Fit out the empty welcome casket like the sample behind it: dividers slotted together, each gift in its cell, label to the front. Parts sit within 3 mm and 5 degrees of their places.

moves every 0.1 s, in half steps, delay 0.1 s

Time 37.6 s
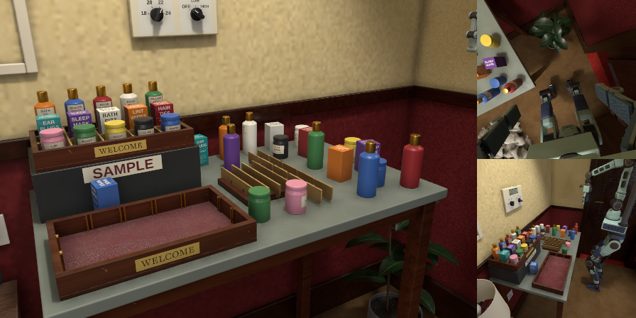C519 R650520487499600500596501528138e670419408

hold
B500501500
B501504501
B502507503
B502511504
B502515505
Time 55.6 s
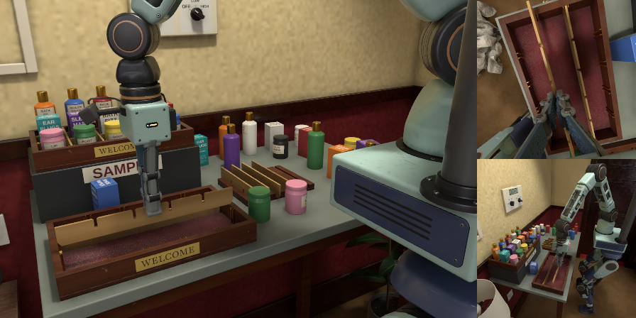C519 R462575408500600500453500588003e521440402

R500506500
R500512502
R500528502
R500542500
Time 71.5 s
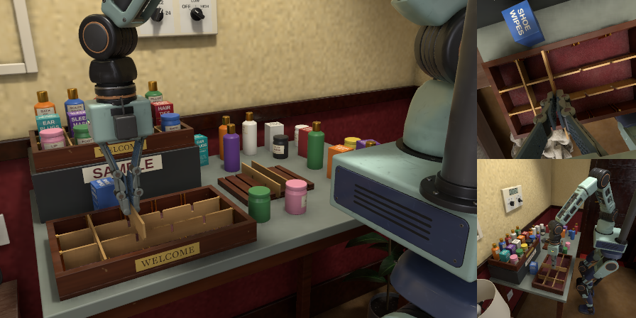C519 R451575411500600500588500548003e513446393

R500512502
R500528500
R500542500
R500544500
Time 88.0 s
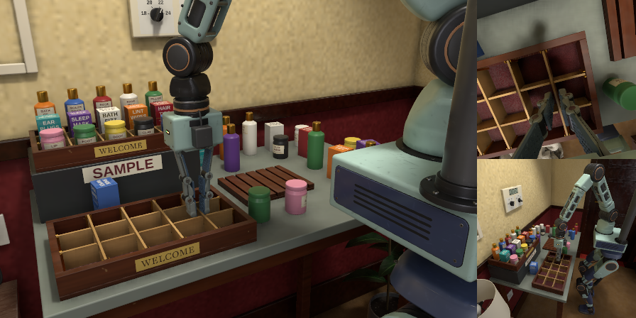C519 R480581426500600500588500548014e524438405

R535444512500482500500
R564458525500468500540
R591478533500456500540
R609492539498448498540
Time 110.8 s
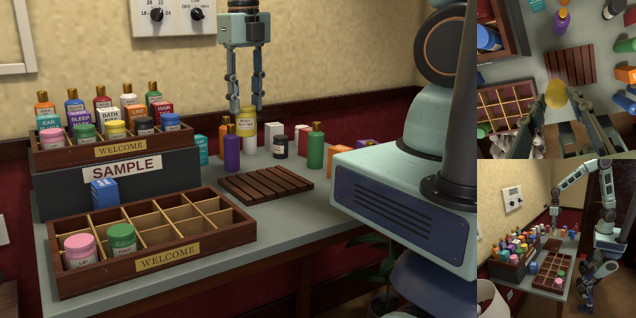C519 R500542459501600500581499559044e554424410

R428498402500474502500
R428500400500472502500
R432504399498472500500
R434512399498474500500
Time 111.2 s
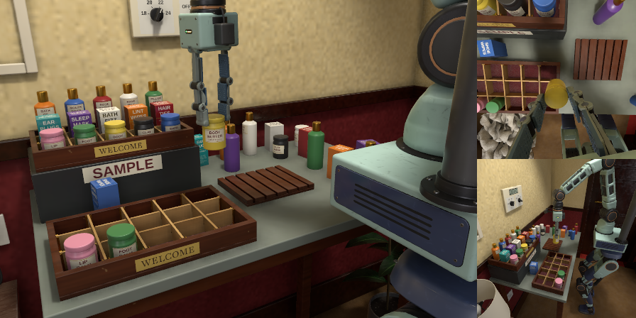C519 R484543437501600500567499574044e550424406

R436534395498474502500
R441560391500474502500
R446582394500474502500e427530489
R452588403498476502500e423538486
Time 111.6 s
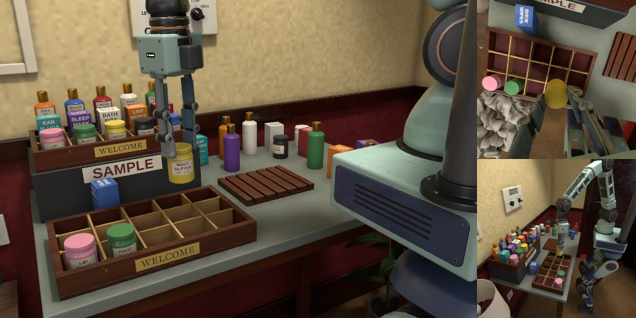C519 R471555413501600501551499586044e537429404

R465570426498484502500
R480542458500490502500
R492518481
hold
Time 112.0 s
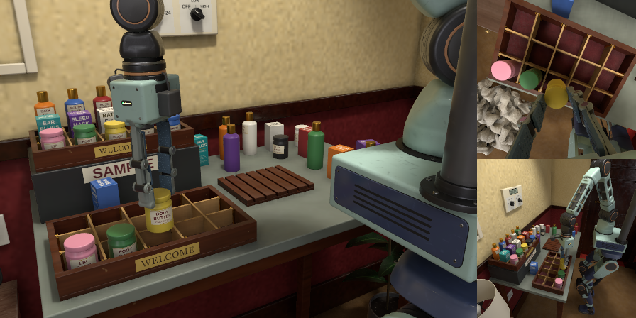C519 R465566402500600500543500590044e528434401

R500500502
hold
hold
hold
R500514498
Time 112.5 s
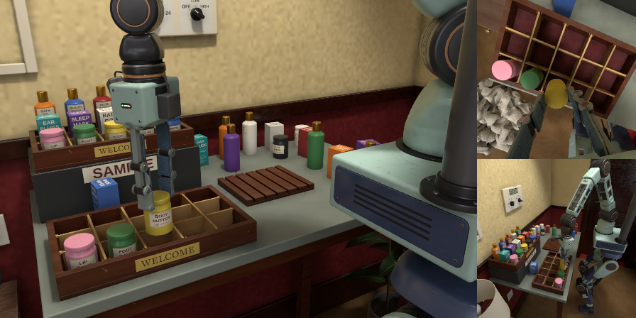C519 R465566402500600500543500590044e528434401

R500530498
R500542500
R500544500
R500534500
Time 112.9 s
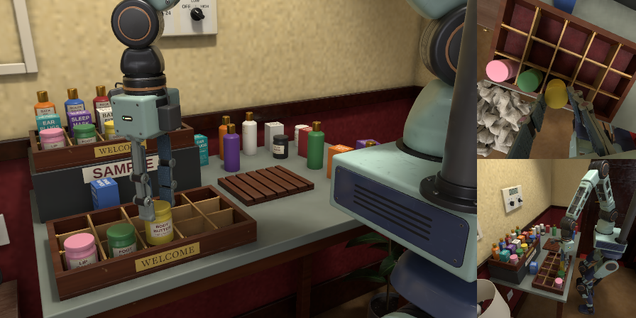C519 R465573402500600500543500590044e523438402

R500522500
R500510500
R500504500500498500510
R500502500500500500506
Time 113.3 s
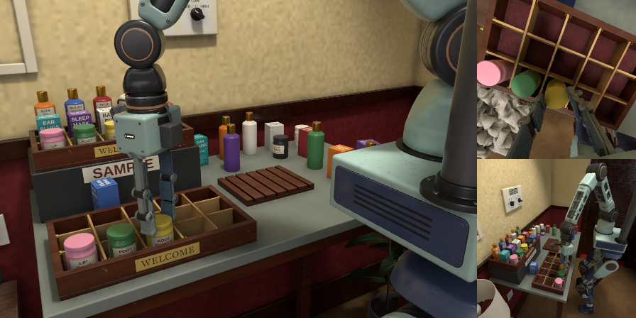C519 R465577402500600500543500590044e521440402

R500502500500500500500
hold
hold
hold
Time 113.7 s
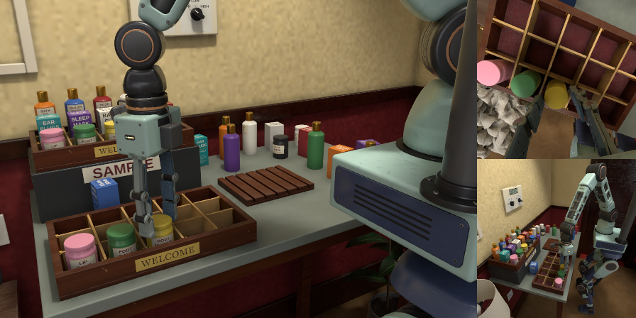C519 R465578402500600500543500591054e521440402

hold
hold
hold
hold
R500478500
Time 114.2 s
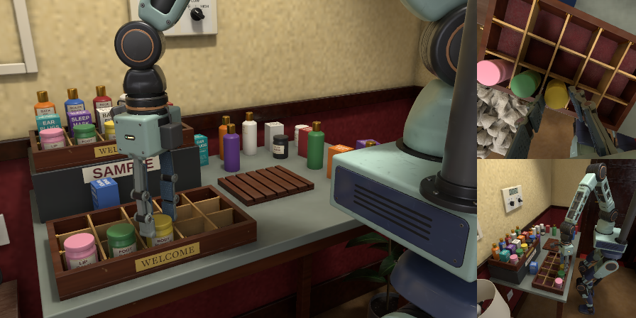C519 R465578402500600500543500591050e521440402

R500456500
R502450502500502500500
R507460513500504500500
R518476538500508500500
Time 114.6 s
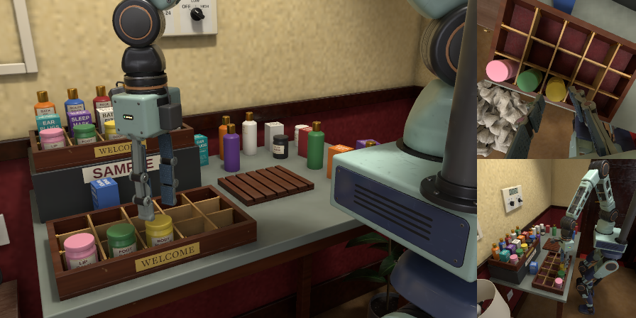C519 R466568403500600500544500590050e527435402

R532492566500514500500
R545500593498522498500
R555502610498526498507
R560500617500528500500
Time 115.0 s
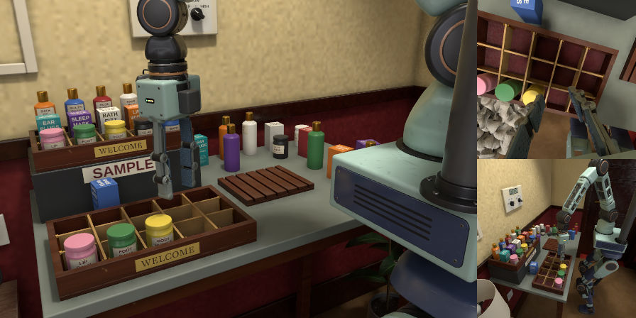C519 R475567422500600499557500582053e533433409

R561500615502528500500
R561500615502528498500
R558500617500528500500
R560500621500528500500
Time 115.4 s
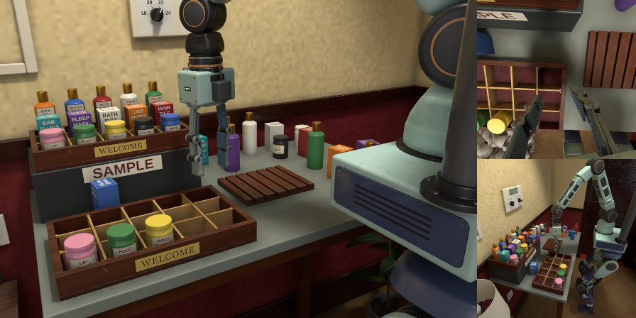C519 R489567447500600499573501568057e539432417

R560500619502528498500
R558500619502528498500
R558500621502528500500
R558502619500528500500
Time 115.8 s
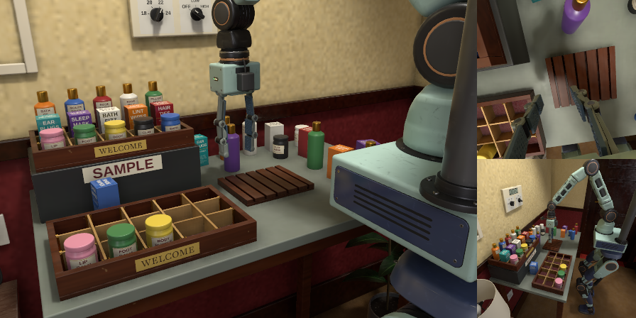C519 R502567474500600500586500551057e543435428

R558500619500528500500
R556500618502528500500
R558500619502528498500
R558500619502528498500
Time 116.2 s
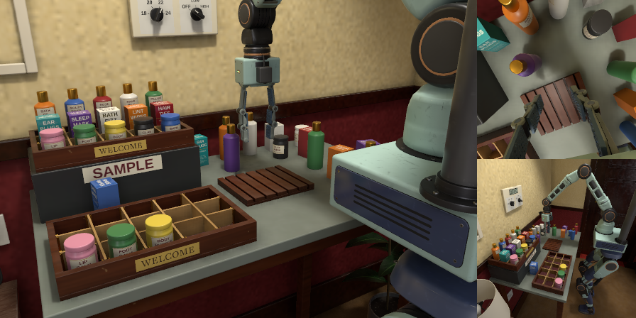C519 R515567500500600499595500531057e546442440

R556500618502528500500
R555500612502526500500
R550500602502524500500
R537502574502518500500
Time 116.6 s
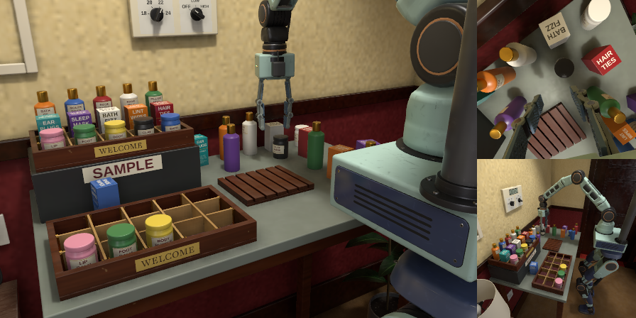C519 R527567525500600499599500511057e549452453

R523502547502512500500
R510500521
hold
hold
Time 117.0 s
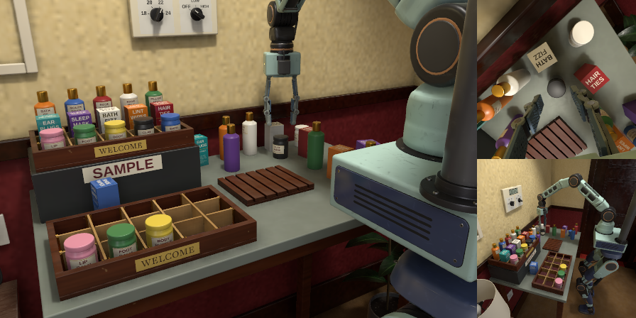C519 R530567531500600500600500506057e550456457

R500510500
R500524502
R500542502
R500550500
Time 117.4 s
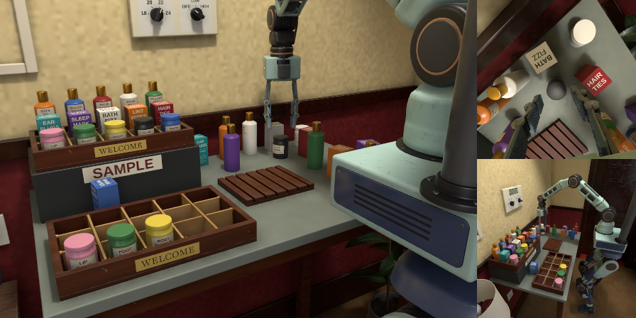C519 R530572531500600500600500506057e549458458

R500546500
R500530500
R500514500
hold
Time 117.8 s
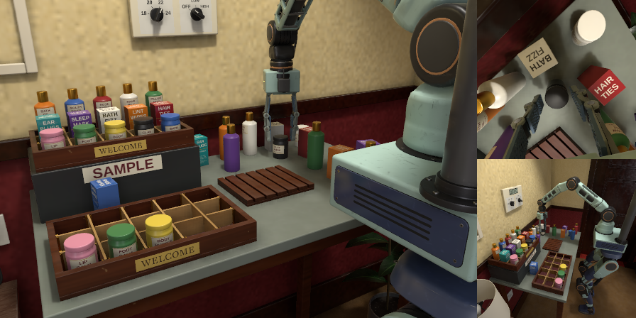C519 R530579531500600500600500506057e549461460

hold
R500500500500500500484
hold
hold
hold
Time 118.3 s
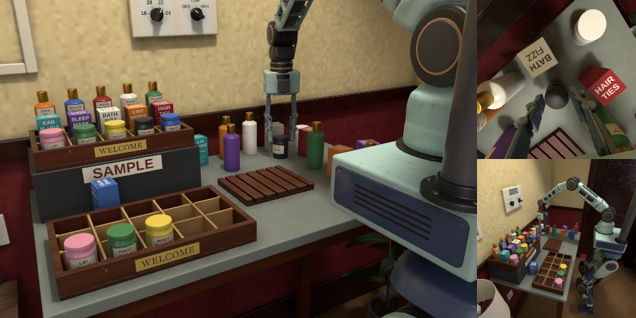C519 R530579531500600500600500506044e549461460

hold
R500500500500500500496
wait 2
R500494500
R500486498500498500500
R493476485500496500500
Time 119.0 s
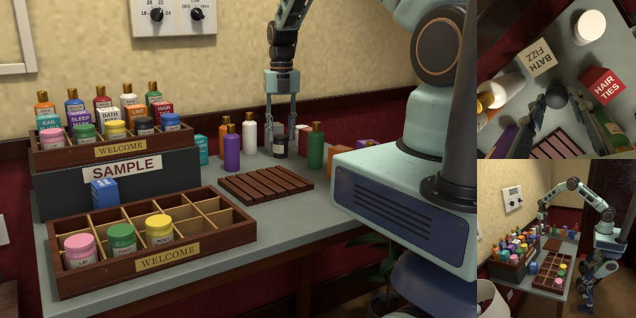C519 R530578531500600500600500507044e549460460

R485466466500492500500
R473454433500484498500
R461450406500476498500
R455456391498472500500
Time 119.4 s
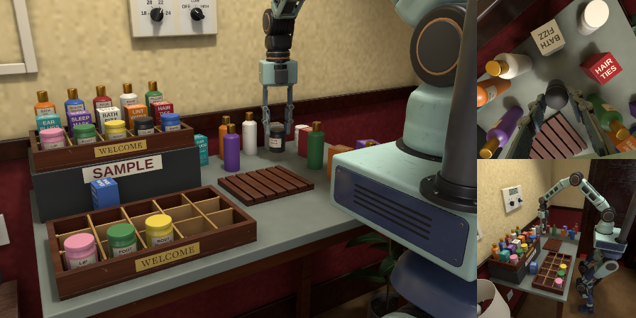C519 R524569518500600501598499518044e548448449

R449466384498472500500
R449480386498472500500
R449490384498470500500
R450496382498470500500
